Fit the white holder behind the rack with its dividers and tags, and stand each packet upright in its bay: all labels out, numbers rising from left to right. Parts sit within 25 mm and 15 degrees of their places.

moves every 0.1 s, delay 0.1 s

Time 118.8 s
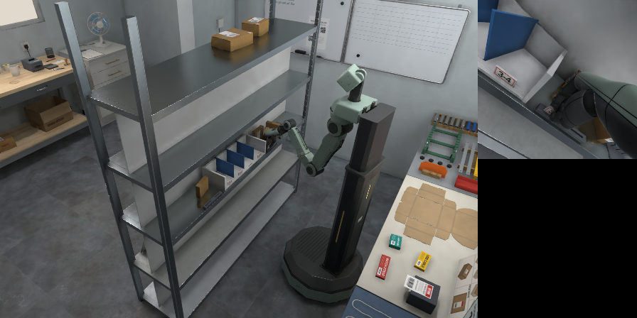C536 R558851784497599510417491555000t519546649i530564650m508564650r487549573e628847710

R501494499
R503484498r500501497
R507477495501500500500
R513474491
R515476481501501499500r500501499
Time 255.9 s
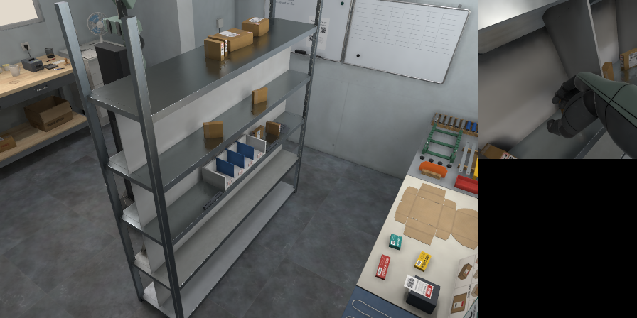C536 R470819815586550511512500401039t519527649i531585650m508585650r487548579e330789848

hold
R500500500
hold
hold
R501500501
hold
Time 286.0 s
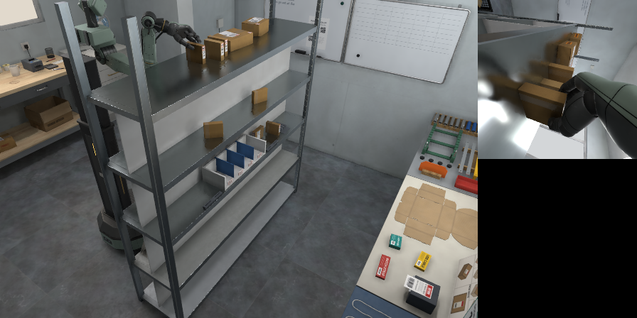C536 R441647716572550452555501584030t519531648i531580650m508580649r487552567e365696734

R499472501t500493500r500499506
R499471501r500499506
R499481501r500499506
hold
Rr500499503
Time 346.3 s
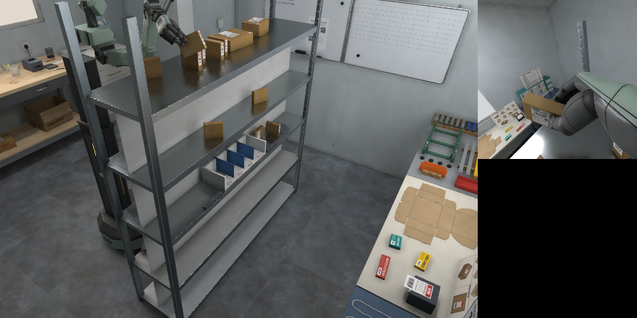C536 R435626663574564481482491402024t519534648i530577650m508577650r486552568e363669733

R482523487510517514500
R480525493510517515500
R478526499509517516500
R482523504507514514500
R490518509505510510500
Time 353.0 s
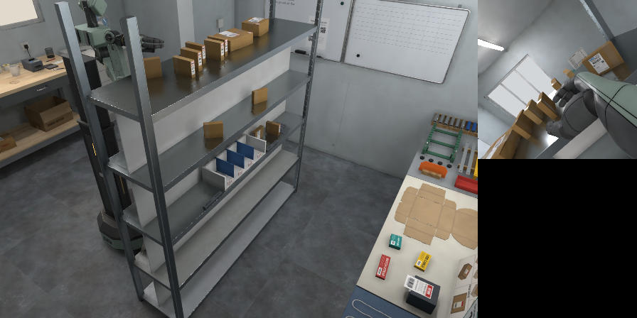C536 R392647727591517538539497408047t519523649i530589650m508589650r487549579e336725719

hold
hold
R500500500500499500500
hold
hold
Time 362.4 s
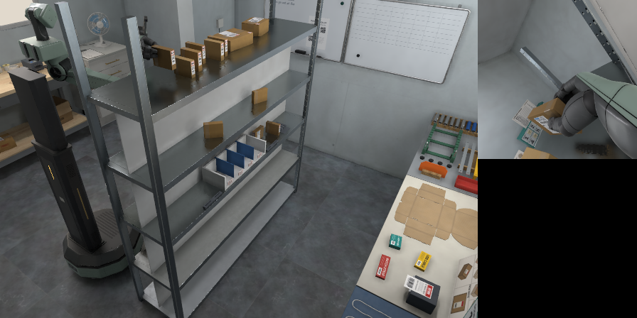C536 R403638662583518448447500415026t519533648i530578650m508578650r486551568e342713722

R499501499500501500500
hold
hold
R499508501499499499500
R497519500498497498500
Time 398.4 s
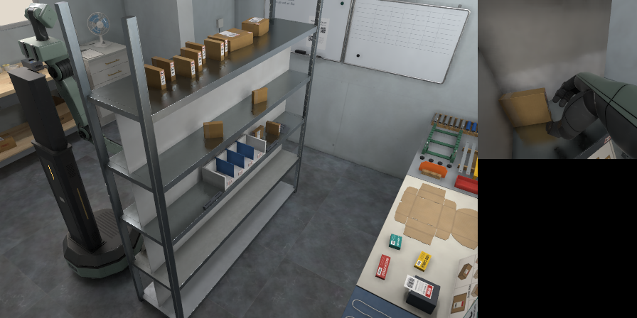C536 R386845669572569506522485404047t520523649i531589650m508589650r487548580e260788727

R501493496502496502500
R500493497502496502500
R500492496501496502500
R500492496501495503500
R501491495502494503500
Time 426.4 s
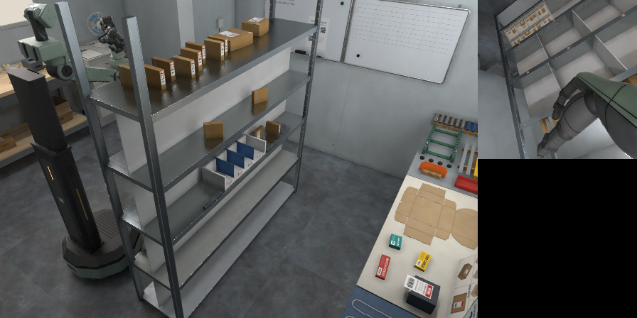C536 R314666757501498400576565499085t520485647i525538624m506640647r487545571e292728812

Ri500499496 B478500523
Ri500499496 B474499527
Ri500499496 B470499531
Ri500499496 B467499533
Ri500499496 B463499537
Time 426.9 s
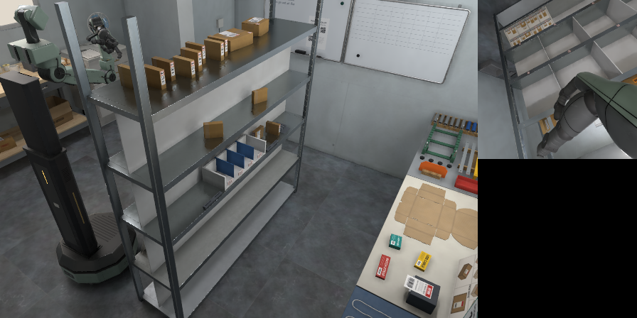C536 R303666754510498401575565506084t520485647i525536617m506640647r487545571e276728806

Ri500500496 B459498542
Ri500500496 B457498545
R499499499i500500496 B454498546
R500500500i500500496 B451498549
Ri500500496 B448497552
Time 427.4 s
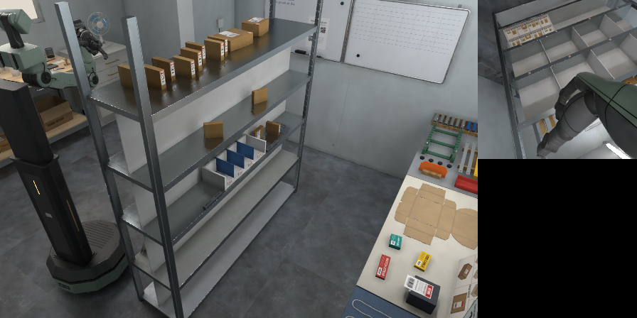C536 R285665745526498403573565518084t520485647i525536610m506640647r487545571e250728792

Ri500500496 B445497556
Ri500500496 B443497557
Ri500501496 B441497559
Ri500501496 B440497561
R501500499500499500500i500501496 B438496563
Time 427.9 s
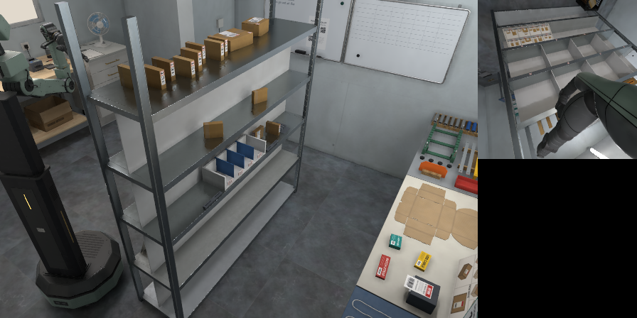C536 R263666729546498411568565534084t520485647i525536603m506640647r487545571e219728767

Ri500501496 B437496564
Ri500501496 B435496564
Ri500501496 B434496565
Ri500501496 B434496567
Ri500501496 B434495568
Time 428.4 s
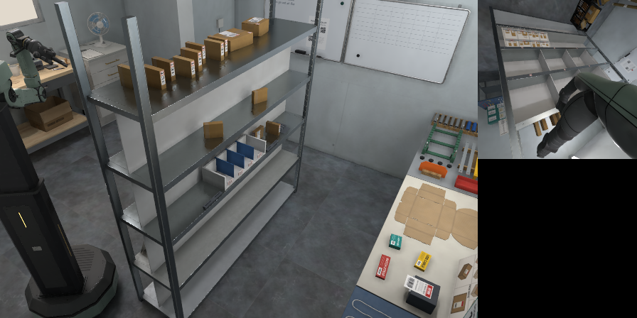C536 R243666705567498426557565550085t520485647i525538596m506640647r487545571e190728730

R501500501i500501496 B433495568
Ri500502497 B433496565
Ri500502497 B434496564
Ri500502497 B435495566
Ri501502497 B436495566
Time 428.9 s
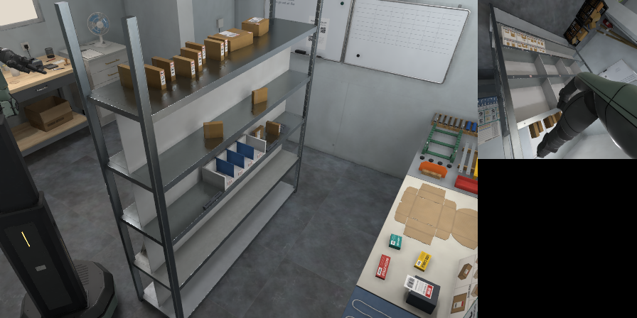C536 R230665675584498446542565563086t520485647i525540590m506640647r487545571e172728686

Ri501502497 B437496562
Ri500502497 B439496560
Ri500502497 B440496560
Ri500502497 B442496557
Ri501502497 B444496555
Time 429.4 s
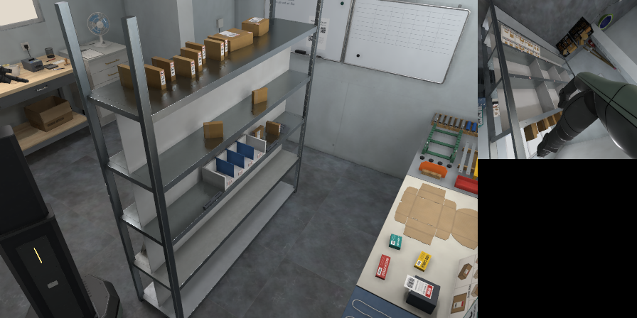C536 R224665645595498469525565572088t520485647i526544584m506640647r487545571e165728641

R501500501i500502497 B447497553
Ri500502497 B450497549
Ri500503497 B452497547
B455497544
Ri501503498 B458498539
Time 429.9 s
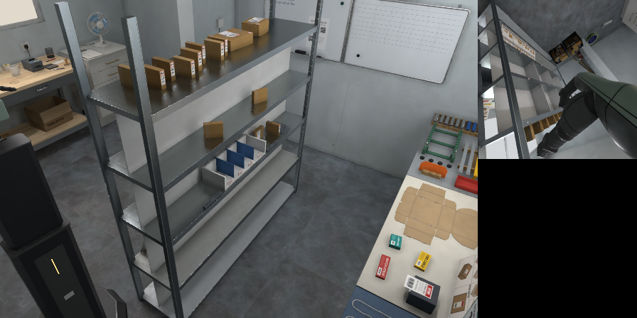C536 R226665619599498489509565575090t520485647i526548579m506640647r487545571e169728603

B461498535
B464498533
B468499529
B472499524
R500500502500501500500 B476499521
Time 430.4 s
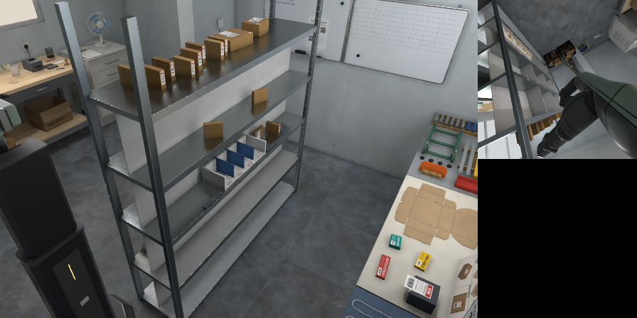C536 R231665601600498504498565576091t520485647i527550577m506640647r487545571e176728577

B480499517
B484499513
B488499510
B492499507
B496500504
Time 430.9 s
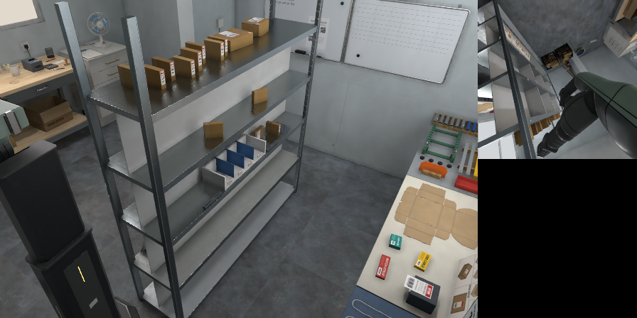C536 R234665592599498511493565576091t520485647i527550577m506640647r487545571e182728565

hold
hold
hold
hold
hold
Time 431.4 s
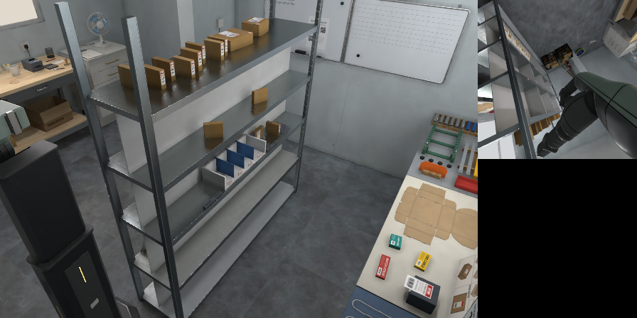C536 R234665592599498511493565575091t520485647i527550577m506640647r487545571e182728564

hold
hold
hold
B498500500
B492500500
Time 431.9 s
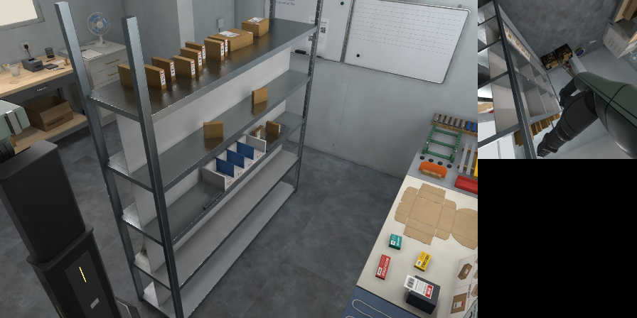C536 R234665592599498511493565576091t520485647i527550577m506640647r487545571e182728564

B484500499
B475500496
B467500494
B460501493
B454501494
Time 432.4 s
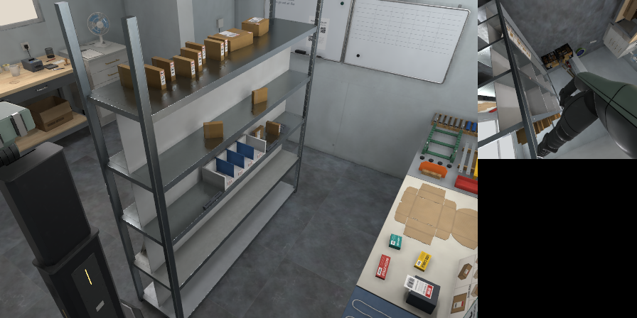C536 R243666587599498512492565575091t520485647i527550577m506640647r487545571e191728558

B448501496
B444501497
B441501497
B439501498
B439501498
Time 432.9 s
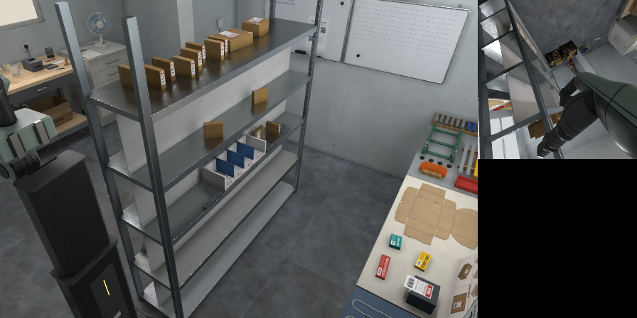C536 R270665574599498511493565576091t520485647i527550577m506640647r487545571e218728546

B440501499
B442501499
B445501500
B450501500
B455500501
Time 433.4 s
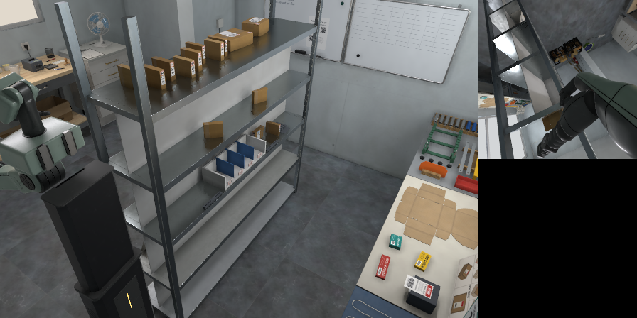C536 R300665559600498510494565576091t520485647i527550577m506640647r487545571e247728532

B461500501
B469500500
B477500500
B485500500
B493500500
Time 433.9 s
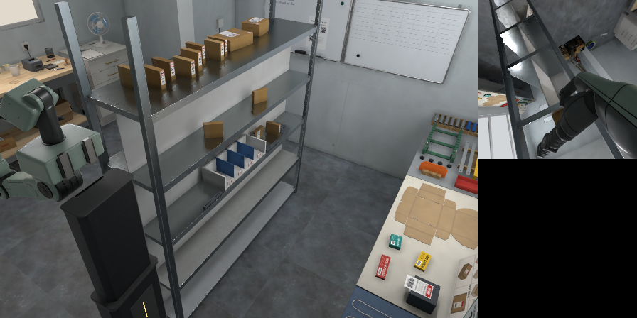C536 R318665550600498510494565576091t520485647i527550577m506640647r487545571e265728523

B497500502
B495500507
B490500512
B484500517
B479500522
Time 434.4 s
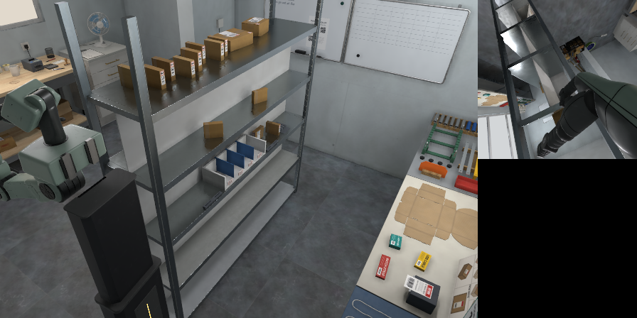C536 R318666548599498511493565575091t520485647i527550577m506640647r487545571e267728519

B475500527
B471500531
R499500500 B467499536
B463499541
B458499543
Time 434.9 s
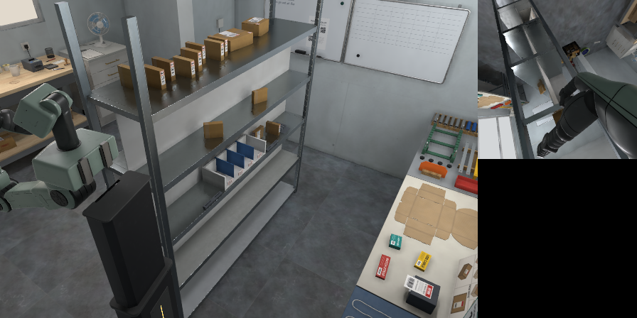C536 R324666536598498522485565574091t520485647i527550577m506640647r487545571e276728502

B454498547
B452498552
R501500500 B449498553
B446497556
B443497560
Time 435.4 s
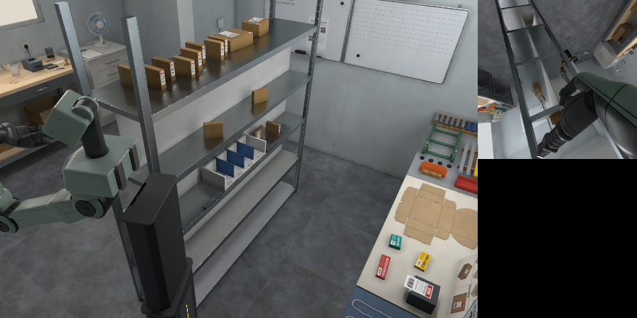C536 R337665516592498540471565570091t520485647i527550577m506640647r487545571e295728475

B440497561
B438497563
B437496566
B436496568
B436496567
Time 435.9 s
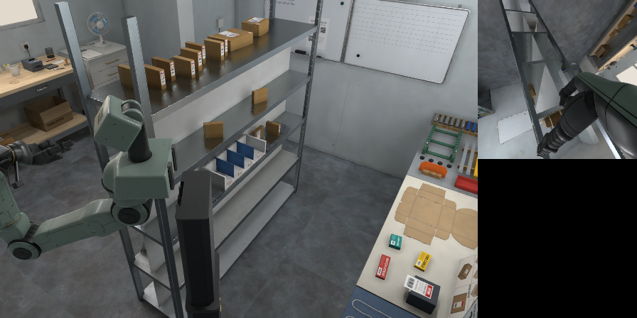C536 R358665495580498561455565561091t520485647i527550577m506640647r487545571e327728445

B435496567
B434495568
B434495568
B435496566
B435496565
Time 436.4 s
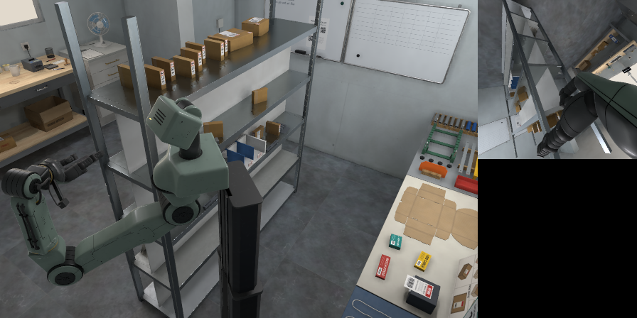C536 R385665479561498579440565547091t520485647i527550577m506640647r487545571e369728422

B436496565
B438496563
B440496561
B442496560
B445496556
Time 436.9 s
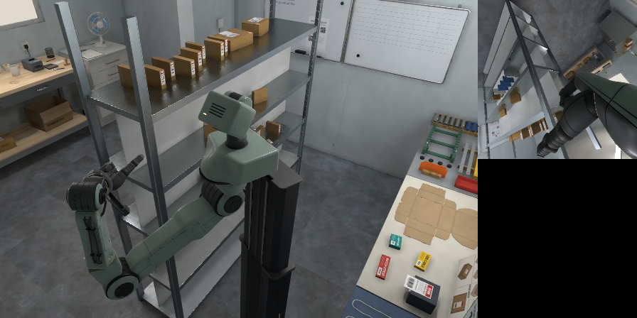C536 R415665471539498592431565531091t520485647i527550577m506640647r487545571e414728412

B448497552
B451497549
B454497547
B457497543
B461498538
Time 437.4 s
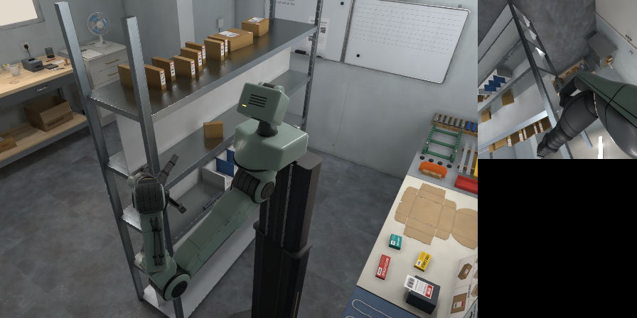C536 R440665470519498598426565516091t520485647i527550577m506640647r487545571e451728412

R499500500 B465498534
B469498531
B474498526
B479499519
B483499514
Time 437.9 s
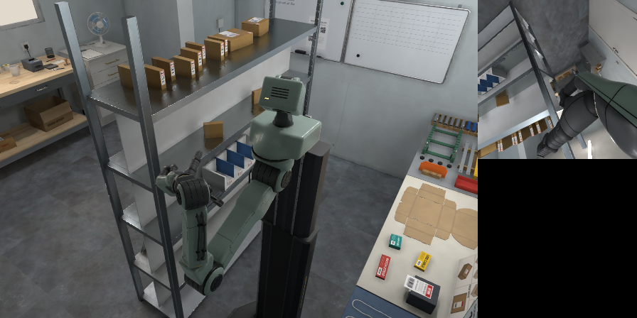C536 R457665473505498600424565505091t520485647i527550577m506640647r487545571e475728416

R498500500 B487499512
B492499508
B496499503
B493499502
B481499502
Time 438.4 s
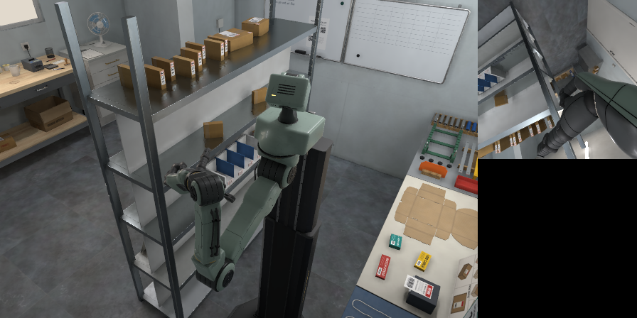C536 R462665475502498600424565503091t520485647i527550577m506640647r487545571e482728419

B467499499
B457500494
B453500492
B455500493
B461500493
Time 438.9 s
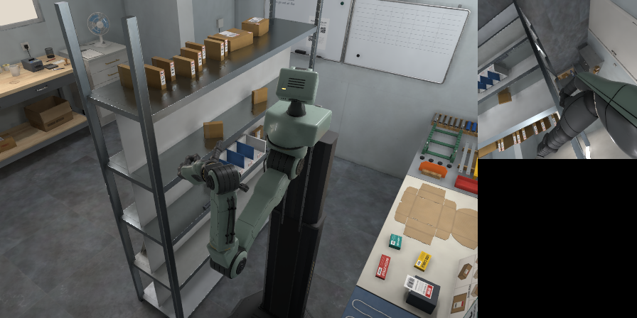C536 R473665489501498600424565502091t520485647i527550577m506640647r487545571e494728433

R496502493 B473500493
B487500493
hold
hold
hold
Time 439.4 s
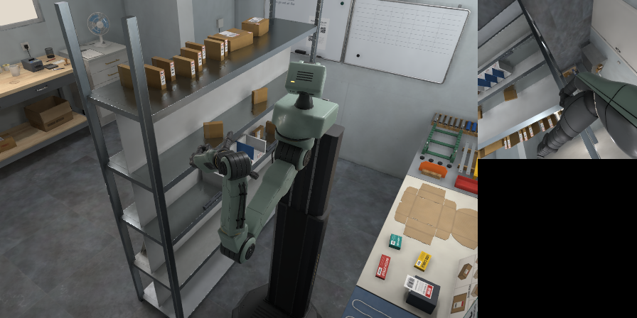C536 R479665501502498600424565503091t520485647i527550577m506640647r487545571e499728445

hold
hold
hold
hold
hold
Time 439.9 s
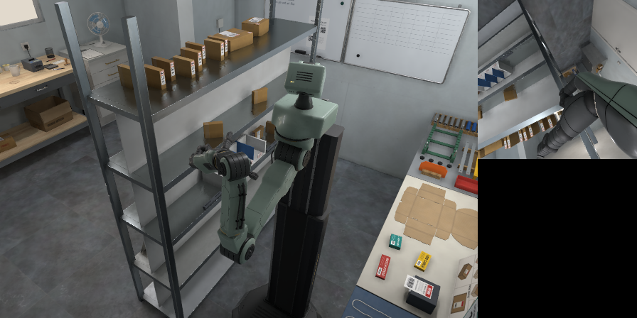C536 R479665500502498600424565503091t520485647i527550577m506640647r487545571e499728444

R495497511499500502500
R491493526498500506500
R483490541497500511500
R475488550495499516500
R469487553495499519500
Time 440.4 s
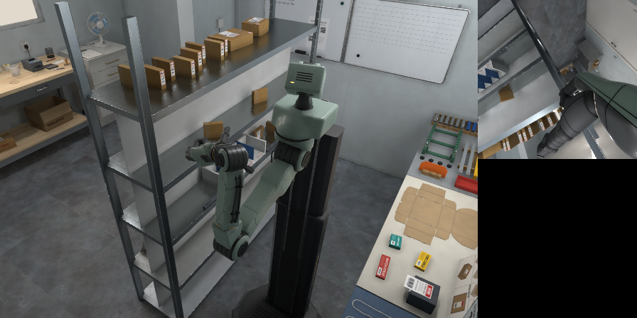C536 R474663510502501600418558501091t520485647i527550577m506640647r487545571e492726449

R468487553496499519500
R470487552496498517500
R474488551496498515500
R477489550497499514500
R479489549498499513500
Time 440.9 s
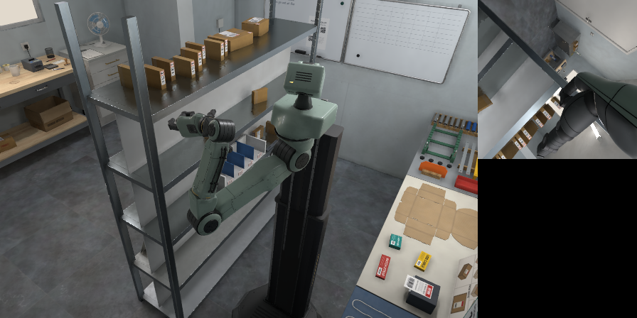C536 R458656539499511599404528496091t520485647i527550577m506640647r487545571e468720472

R480489549498499513500
R482489549497499512500
R484489549497499512500
R486488551497499512500
R488487553497500512500
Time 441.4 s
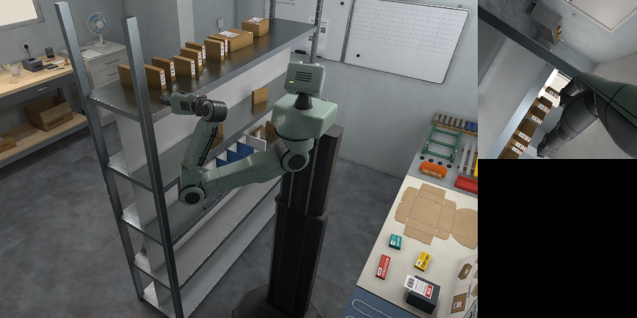C536 R447651566497516599400505496091t520485647i527550577m506640647r487545571e455717507

R491487553497500512500
R494488552497499511500
R496488551497498511500
R500488551496497511500
R503489551496497510500
